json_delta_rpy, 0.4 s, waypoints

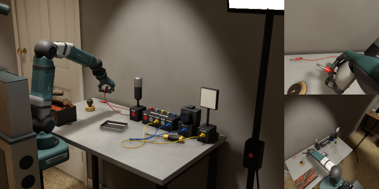R 550 129 131, 2 48 -88, 85 -47 -24, 1, tips 18 35 106, 19 57 107, 7 45 63. Camera -636 -1294 669, 70 66 -28, 69 -73 1

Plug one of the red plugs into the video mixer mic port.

{"arm": {"position": {"x": -45.4, "y": -86.4, "z": 12.8}, "rotation": {"roll": 2.1, "pitch": 5.4, "yaw": -15.4}, "grip": 0.00, "thumb": {"thumb_x": 2.3, "thumb_y": 17.8, "thumb_z": -10.2}, "index": {"index_x": 2.7, "index_y": -15.3, "index_z": -9.2}, "middle": {"middle_x": 0.0, "middle_y": 0.1, "middle_z": 0.0}}}
